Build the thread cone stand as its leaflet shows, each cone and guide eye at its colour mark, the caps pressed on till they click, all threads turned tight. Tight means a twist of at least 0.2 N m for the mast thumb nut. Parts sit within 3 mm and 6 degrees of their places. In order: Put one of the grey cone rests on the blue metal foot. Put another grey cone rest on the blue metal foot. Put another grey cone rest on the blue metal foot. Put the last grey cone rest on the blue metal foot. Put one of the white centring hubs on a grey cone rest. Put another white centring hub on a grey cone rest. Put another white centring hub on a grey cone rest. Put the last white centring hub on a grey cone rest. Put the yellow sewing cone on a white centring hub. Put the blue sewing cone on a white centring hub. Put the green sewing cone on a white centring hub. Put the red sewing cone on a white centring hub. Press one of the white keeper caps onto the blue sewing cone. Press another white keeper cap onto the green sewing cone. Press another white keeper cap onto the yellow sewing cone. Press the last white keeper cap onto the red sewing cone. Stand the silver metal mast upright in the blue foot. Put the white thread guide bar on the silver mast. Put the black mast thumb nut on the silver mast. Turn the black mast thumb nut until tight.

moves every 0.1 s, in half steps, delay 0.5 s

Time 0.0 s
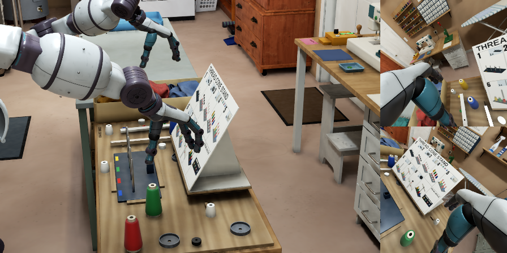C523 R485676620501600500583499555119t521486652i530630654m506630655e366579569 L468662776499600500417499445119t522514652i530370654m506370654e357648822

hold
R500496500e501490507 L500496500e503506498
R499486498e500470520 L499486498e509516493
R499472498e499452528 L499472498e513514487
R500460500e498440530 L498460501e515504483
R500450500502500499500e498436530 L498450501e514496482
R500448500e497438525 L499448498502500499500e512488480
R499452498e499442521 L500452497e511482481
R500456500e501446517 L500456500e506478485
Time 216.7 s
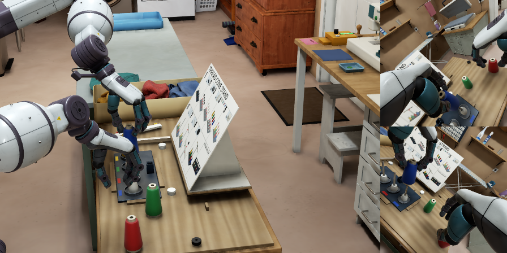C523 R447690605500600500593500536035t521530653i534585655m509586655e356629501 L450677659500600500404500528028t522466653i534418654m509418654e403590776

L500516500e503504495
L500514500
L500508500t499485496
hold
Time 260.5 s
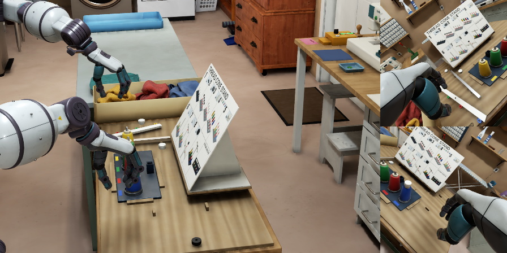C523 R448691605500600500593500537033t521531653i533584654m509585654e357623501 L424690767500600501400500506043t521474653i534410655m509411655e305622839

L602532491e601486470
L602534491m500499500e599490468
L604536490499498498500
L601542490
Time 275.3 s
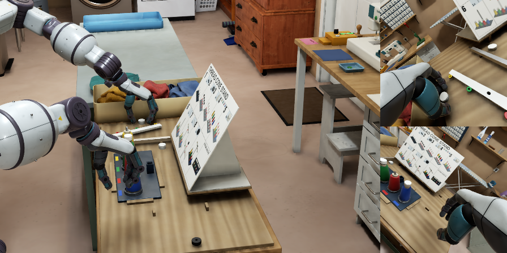C523 R448691605500600500593500537033t521531653i533584654m509585654e357624501 L445729796500600500401500489039t520472653i534413654m509412655e324627838

Lt501495500i500504500m500505500
Li500504500m500505500
Lt501495500i500504500m500505500
Lt501494500i500504500m500505500
L501502502t501493500i500504500m500505500
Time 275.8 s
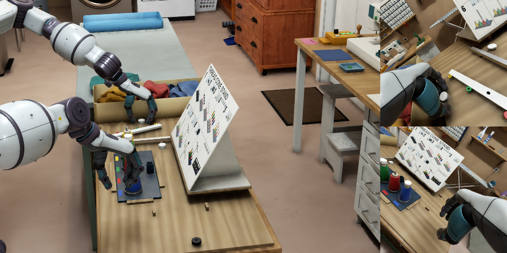C523 R448691605500600500593500537033t521531653i533584654m509585654e357624501 L445729796499600500401499489035t520471653i534416654m509416655e324627838

Lt501492500i500504500m500505500
Lt501493499i500504500m500505499
Lt500497499i500504500m500501499
Li500505500
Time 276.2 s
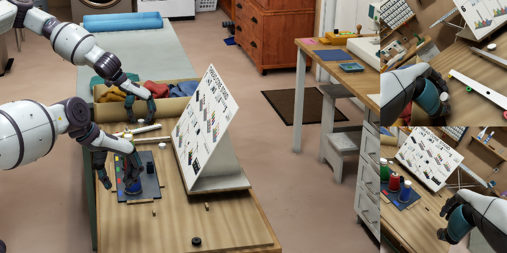C523 R448691605500600500593500537033t521531653i533584654m509585654e357624501 L445729796499600500401499489029t520470654i534420654m509422655e324627838

Lt501493499i499501500m500502500
Lt501488498i499502499m499505499
Lt502482496i499504498m499507498
Li499506498m499507497
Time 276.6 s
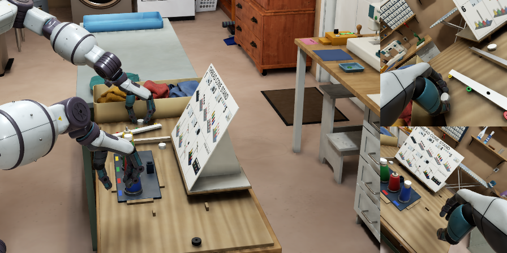C523 R448691605500600500593500537033t521531653i533584654m509585654e357624501 L445729796499600500401499489020t521466654i534425655m509426655e324627838

Lt501483496i499508498m500508497
hold
hold
hold
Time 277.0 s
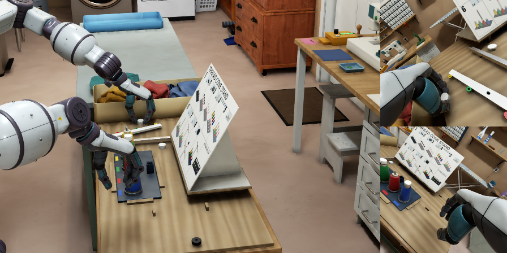C523 R448691605500600500593500537033t521531653i533584654m509585654e357624501 L445729796500600500401500489019t521465654i534425655m509427655e324627838

hold
hold
L500494500
L500486500
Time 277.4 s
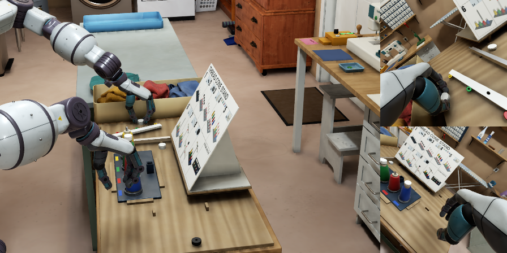C523 R448691605500600500593500537033t521531653i533584654m509585654e357624501 L445729796500600500401500489017t521464654i534425655m509427655e324627838

L499468498
L499454493
L498440471
L498434448
L497438428e518482496
L498446416e529478495
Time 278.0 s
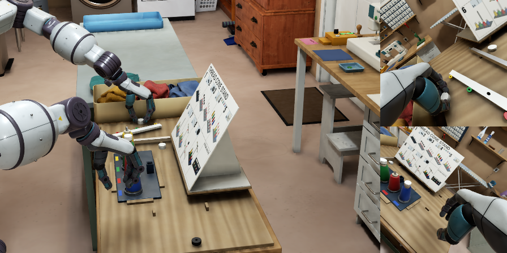C523 R448691605500600500593500537033t521531653i533584654m509585654e357624501 L445728796500600500401500489017t521464654i534425655m509427655e323627838

L497452408e539480492
L496456407e545482490
L496460404
L495464402
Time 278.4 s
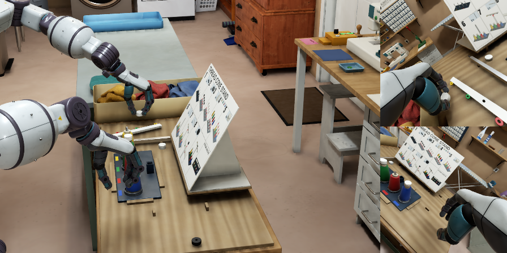C523 R448691605500600500593500537033t521531653i533584654m509585654e357624501 L445716790500600500401500489017t521464654i534425655m509427655e321625838

L496466401
L496468401e570474479
L496470401e573472473
L495474400500500500500e576476471
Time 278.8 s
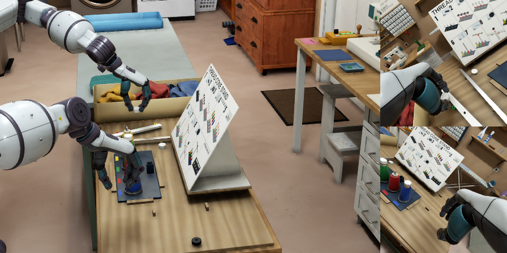C523 R448691605500600500593500537033t521531653i533584654m509585654e357624501 L444706772500600500401500489017t521464654i534425655m509427655e328621837

L495476400e581476464
L496480401e585476459
L497484406e582478456
L496494417498500501500e571488457
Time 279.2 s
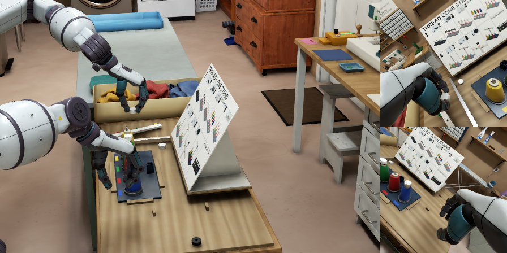C523 R448691605500600500593500537033t521531653i533584654m509585654e357624501 L443698751500600500401500489017t521464654i534425655m509427655e341617833

L497504447
L499510476
hold
hold
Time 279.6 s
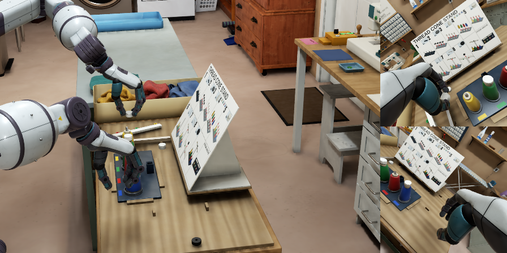C523 R448691605500600500593500537033t521531653i533584654m509585654e357624501 L442693730501600500401501489017t521464654i534425655m509427655e358612825

hold
hold
L500502500
hold
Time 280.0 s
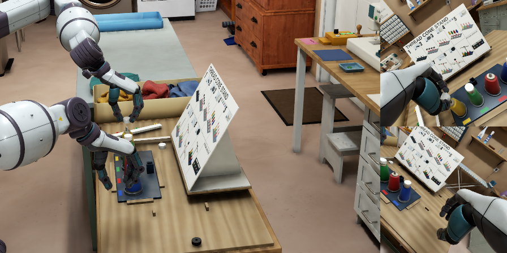C523 R448691604500600500593500537033t521531653i533584654m509585654e357624501 L441693718500600500401500489017t521464654i534425655m509427655e369611819

hold
hold
L498502501
L497508502
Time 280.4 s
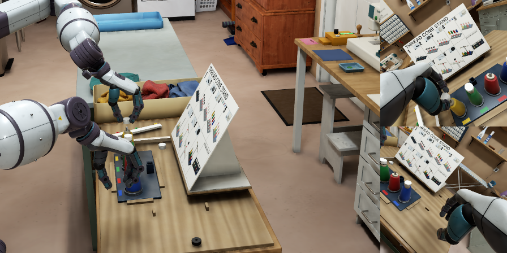C523 R448691605500600500593500537033t521531653i533584654m509585654e357624501 L441693718500600500401500489017t521464654i534425655m509427655e369611819

L497516502
L498524501
L500526500
L500520500t501485496i498508497
L500514500
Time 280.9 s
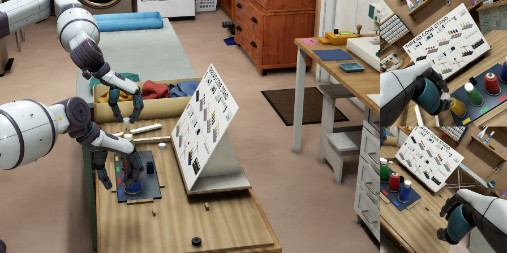C523 R448691605500600500593500537033t521531653i533584654m509585654e357624501 L441694718500600500401500489017t521464654i534425655m509427655e369611819

L500512500
L500514500
L498514501
hold
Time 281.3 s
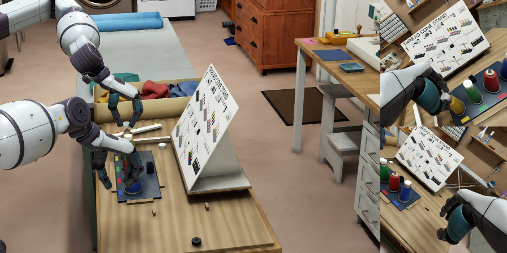C523 R448691605500600500593500537033t521531653i533584654m509585654e357624501 L441698718500600500401500489017t521464654i534425655m509427655e370614819

hold
L500510500
L500510500
hold
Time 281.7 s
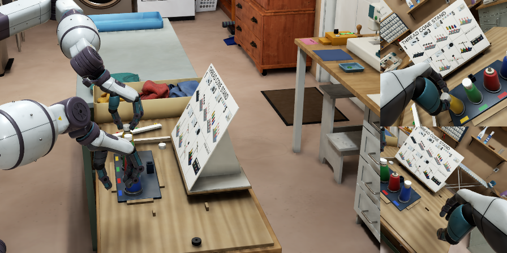C523 R448691605500600500593500537033t521531653i533584654m509585654e357624501 L441700718500600500401500489017t521464654i534426655m509428655e370615819

L498512501
hold
hold
hold
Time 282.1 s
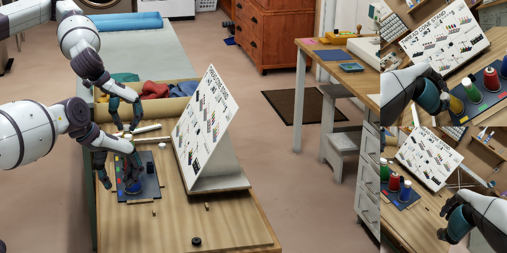C523 R448691605500600500593500537033t521531653i533584654m509585654e357624501 L441701718500600500401500489016t521463654i534426654m509428654e370616819

L501500502t500493499i499504499m500503499
Lt500501500i500501500m500501500
Li500499500m500499500
L500502500
Lt500500499i500499500m500498500
Li500499500
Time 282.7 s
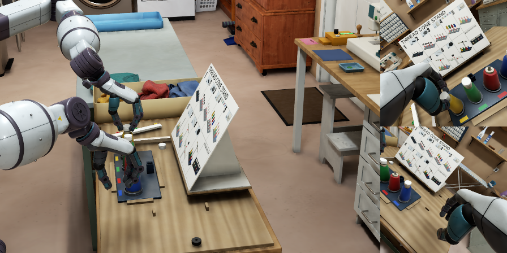C523 R448691605500600500593500537033t521531653i533584654m509585654e357624501 L441701718500600500401500489016t521463653i534426654m509428654e370616819

Lt500504500i500495500m500494500
Lt500508500i500490499m500486499
Lt500507500m500488500
Lt500502500i500495500m500493500
Lt500498500
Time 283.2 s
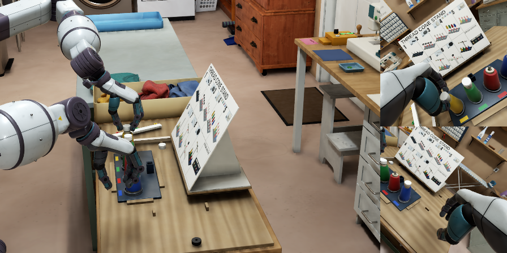C523 R448691605500600500593500537033t521531653i533584654m509585654e357624501 L441701718500600500401500489020t521466653i534424655m509426655e370616819

Lt500497500m500501500
L500494500
L500482500
L498472501
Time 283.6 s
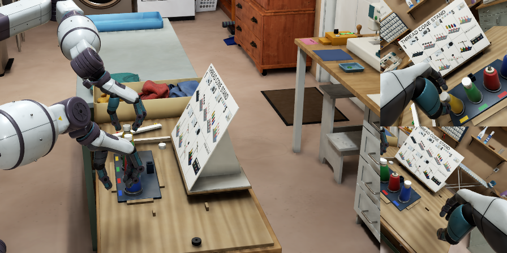C523 R448691605500600500593500537033t521531653i533584654m509585654e357624501 L441701718500600500401500489038t521472653i534415654m509414654e370616819

L498470501
L500486500
L502510499
L500520500e505504496
L500514500
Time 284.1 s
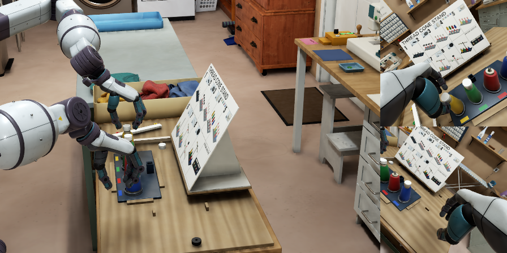C523 R448691605500600500593500537033t521531653i533584654m509585654e357624501 L441699718500600500401500489035t521470653i534414654m509415654e370616819

hold
hold
hold
Lt500501501i499498501m500501500
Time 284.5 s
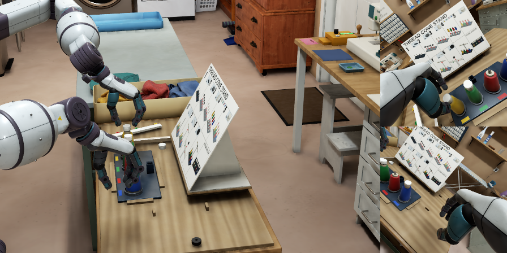C523 R448691605500600500593500537033t521531653i533584654m509585654e357624501 L441697718500600500401500489035t521470653i534414654m509415654e369615819

Lt500510502i498487503m499509495
Lt500526502i496472502m498526473
Lt500535499i493465499m498529453
Lt500534497i491471496m498517451
Lt500522496i492483496m500505467
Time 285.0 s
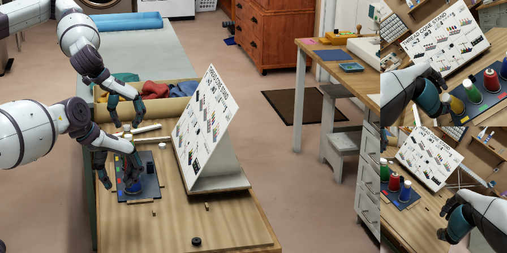C523 R448691605500600500593500537033t521531653i533584654m509585654e357623501 L441698718500600500401500489035t521470653i534414654m509415654e370615819

Li494492497m502502487
Lm501502493
hold
hold
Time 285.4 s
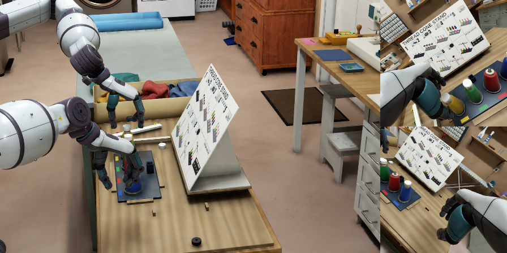C523 R448691605500600500593500537033t521531653i533584654m509585654e357623501 L441698718500600500401500489057t521492655i531389657m507440628e370615819

L509504508503508498500t500491502i500510502
L519508515505518496500t500488502i500513502
L527512522503528495500t500485501i500515501
L531514527505534494500t500488500i500512500
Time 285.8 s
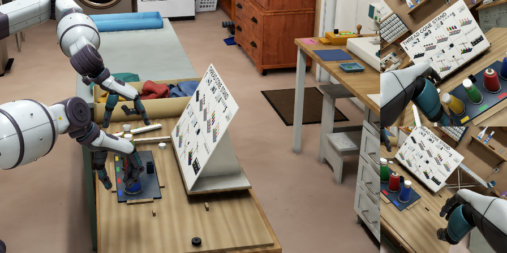C523 R448691605500600500593500537033t521531653i533584654m509585654e357623501 L441698718500600500401500489084t521513652i522371653m508446596e370615819

L533516530507536492500t500490500i500511500
L534518527507536492500t500490500i500510500e477500513
L534520527506534495500t500489500i500511500e481496512
Re500504500 L534520527506534495500t500489500i500511500e486496508
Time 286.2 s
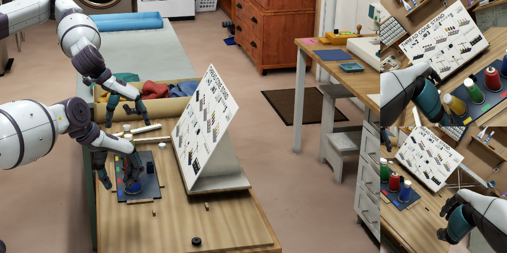C523 R448691605500600500593500537033t521531653i533584654m509585654e357623501 L443699720501600502400501495074t521507653i522379654m508446593e368615820

L534522527508536494500t500490500i500511500
L535520526508536494500t500490500i500511500
L530532525510536497500t500491500i501511500
L531530524510536497500t500491500i501510500
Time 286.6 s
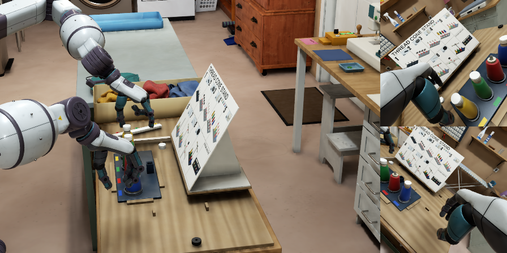C523 R448691605500600500593500537033t521531653i533584654m509585654e357624501 L450703726507600505402505520053t521493653i522394655m508446593e363616823

L528532523510534497500t500491500i500504500
L527532522510534497500t500501500e512504493
Re500498500 L524534517510532497500t501497499i501505499m500500499e512518496
L519538515510530497500t500499500i500501500m500499500e513520495
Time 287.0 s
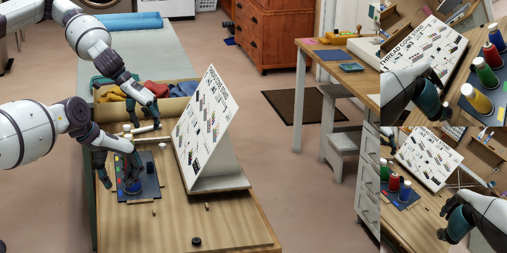C523 R448691605500600500593500537033t521531653i533584654m509585654e357624501 L457707731512599509411507545033t521480653i522407655m508446593e361615824

L511538511509524498500t500495500i500501500e513516495
L511526507506516498500t500501500e514504492
L502518503503508500500t500495499i500506499m500500499
Lt500499500i500500501m500500501
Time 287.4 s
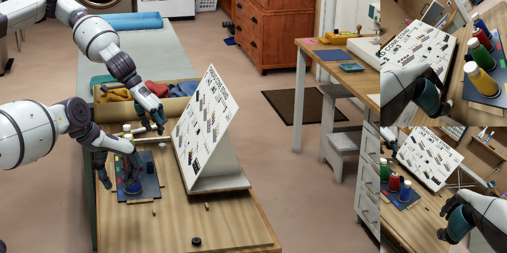C523 R448691605500600500593500537033t521531653i533584654m509585654e357624501 L463714736517598513426504567020t521471653i522415655m508446593e364614823

L497506500t500497500i500502500m500501500
Lt501492499i501506499m500500498
Lt500500501i500499500m500500501
Lt500501500m500500501
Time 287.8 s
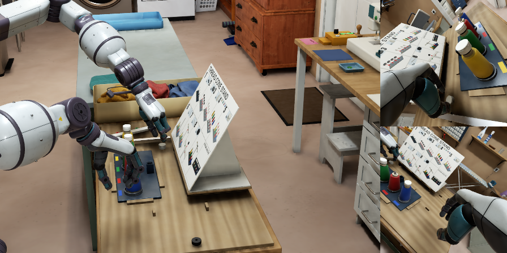C523 R448691605500600500593501537033t521531653i533584654m509585654e357625501 L466722739520597516439500579018t521469653i523416655m508445592e367617821

Lt499504501m500500502
hold
hold
L501504502500502500500
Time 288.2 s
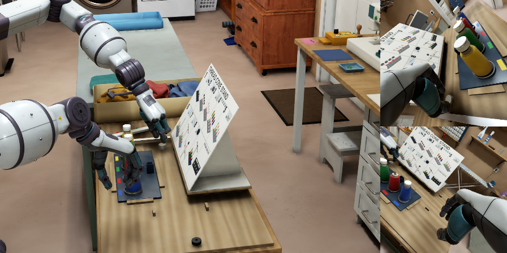C523 R448691605500600500593500537033t521531653i533584654m509585654e357624501 L467722739521597516440500580013t522466653i523419654m508446592e368616821

L503514500
L506524501
L507530502
L508526504
L504520502
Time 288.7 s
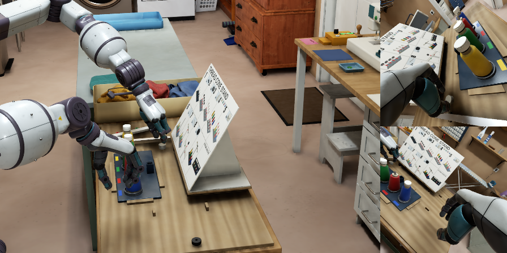C523 R448691605500600500593500537033t521531653i533584654m509585654e357624501 L467722739521597516440500580016t521467653i523417655m508446593e368616821

L501512502
L501506502
hold
hold
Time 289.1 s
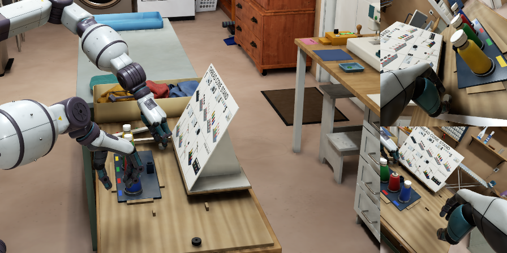C523 R448691605500600500593500537033t521531653i533584654m509585654e357624501 L468726739521597515441500581016t521467653i523417655m508446593e369619820

Lt500495500i500504500
L500504500t500493500i500505500
Li500505500
Lt500494500i501507500
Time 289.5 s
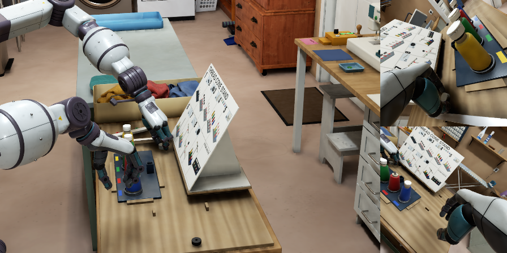C523 R448691605500600500593500537033t521531653i533584654m509585654e357624501 L468729739521597515441500581016t521467653i523417655m508446593e370620819

L500504503t501495498i501506498m500500499
L500504503t501490497i502511497m500500496
Lt502485495i503516495
Lm500500496
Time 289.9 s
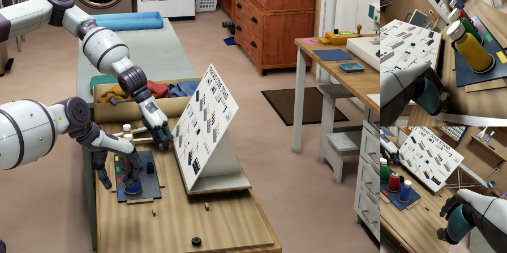C523 R448691605500600500593500537033t521531653i533584654m509585654e357624501 L469729739521597515441500581011t521464654i523419655m508446593e370620819

Lm500500496
Lm500500496
Lm500500496
hold
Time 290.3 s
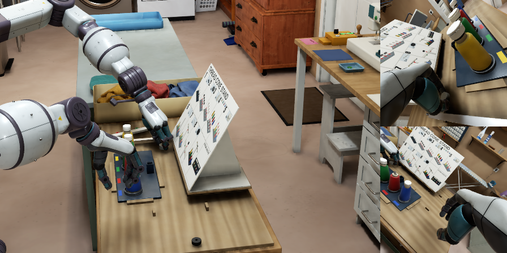C523 R448691605500600500593500537033t521531653i533584654m509585654e357624501 L469729739521597515441500581009t521462653i523420655m508446591e370621819

Lm500500496
hold
Lm500500496
hold
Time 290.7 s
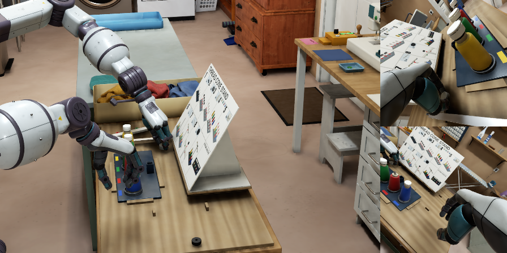C523 R448691605500600500593500537033t521531653i533584654m509585654e357624501 L469729739521596515441500581008t521461653i524420655m509446586e370621820

Lm500499497
L500496500500500500500
L498490501
L498480501t501489497i501514496
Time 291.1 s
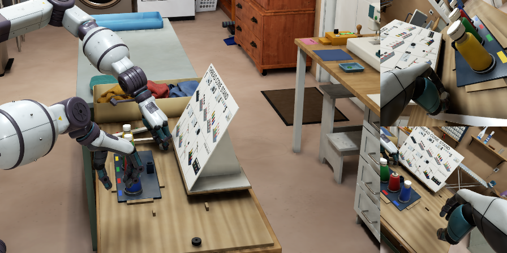C523 R448691605500600500593500537033t521531653i533584654m509585654e357624501 L469729739521596515441500581008t521461653i524420655m509445582e370621820

L498468497501498502500t501493499i501509498
L494454479501492502500t501495499i501508498
L484442454498484501500m500500501
L477436432498478501500t501493498e508490494
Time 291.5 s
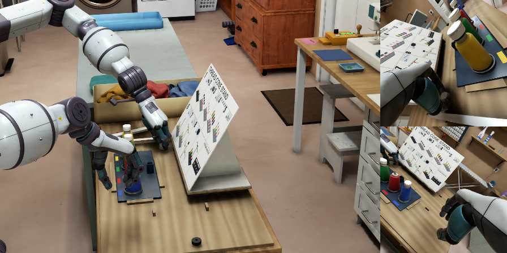C523 R448691605500600500593500537033t521531653i533584654m509585654e357624501 L469729739522596515441501581009t521461653i524420655m509445579e370621820

L473434420498474501500t501491498i501509498e522488483
L472436413498474501500t501490497i501510497e531488478
L471442414500474503500t501489497i501511497e539492472
L469448412501474502500t502487497i502513497m500500499e549488465
